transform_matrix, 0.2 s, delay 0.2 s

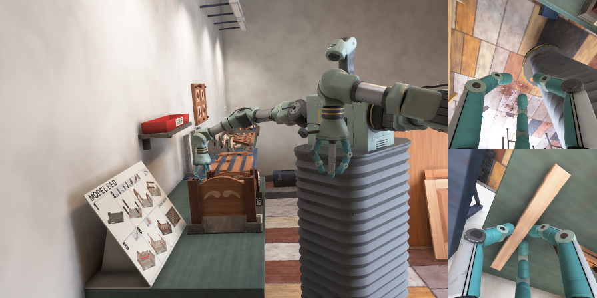R 230 -792 16, 0 0 -100, 66 75 0, 24, tips 0 -23 146, 15 11 145, -15 11 145. L 388 205 254, 1 -6 -100, 18 -98 6, 38, tips 0 28 147, 23 -13 147, -23 -13 146. Base. Camera 1166 828 506, -55 -82 -17, -82 57 -8
right matrix: -0.749 0.662 0.003 0.230 0.662 0.749 -0.002 -0.792 -0.004 0.001 -1.000 0.016; gripper: 0.024; thumb: 0.000 -0.023 0.146; index: 0.015 0.011 0.145; middle: -0.015 0.011 0.145
left matrix: 0.984 0.179 0.015 0.388 0.180 -0.982 -0.057 0.205 0.004 0.059 -0.998 0.254; gripper: 0.038; thumb: 0.000 0.028 0.147; index: 0.023 -0.013 0.147; middle: -0.023 -0.013 0.146
base: 0.000 0.000 0.000

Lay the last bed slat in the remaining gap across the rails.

right matrix: -0.749 0.663 -0.003 0.231 0.663 0.749 0.007 -0.790 0.007 0.004 -1.000 0.067; gripper: 0.006; thumb: 0.000 -0.014 0.143; index: 0.008 0.005 0.142; middle: -0.008 0.005 0.142
left matrix: 0.984 0.179 0.015 0.389 0.180 -0.982 -0.057 0.205 0.004 0.059 -0.998 0.254
